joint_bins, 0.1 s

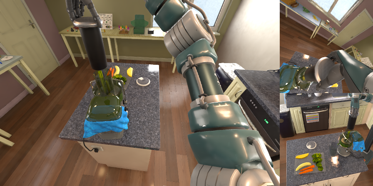R joints 110 28 -65 62 91 -92 -1, 630 -93 615, -1 -1 -100, 77 64 -1, 89, tips 15 -9 124, 21 95 125, 4 96 125, -13 95 122, -28 99 105. Torso joints 914. Base. Head -28 45. Camera 127 -42 724, 62 -33 -71, -47 -88 0

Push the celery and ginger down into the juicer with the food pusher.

128 128 128 128 128 128 128 197 128 128 128 128 128 128 128 128 128 128 128 128 128 128 128 128 128 128 128 128 128
